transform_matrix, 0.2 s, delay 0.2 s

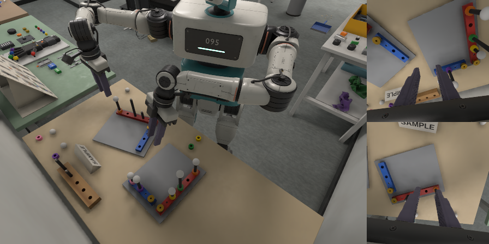R 310 -398 226, 0 0 -100, -45 -89 0, 35. L 441 -129 178, 24 -19 -95, 62 79 -1, 37. Base. Camera 828 104 804, -61 -19 -77, -30 96 0
right matrix: 0.893 -0.449 0.001 0.310 -0.449 -0.893 -0.002 -0.398 0.002 0.001 -1.000 0.226; gripper: 0.035
left matrix: -0.750 0.617 0.238 0.441 0.586 0.787 -0.193 -0.129 -0.306 -0.005 -0.952 0.178; gripper: 0.037
base: 0.000 0.000 0.000

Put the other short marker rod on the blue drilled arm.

right matrix: 0.893 -0.450 0.004 0.309 -0.450 -0.893 -0.001 -0.400 0.004 -0.001 -1.000 0.226
left matrix: -0.750 0.617 0.239 0.440 0.587 0.787 -0.190 -0.130 -0.305 -0.003 -0.952 0.178
base: -0.003 0.000 0.099
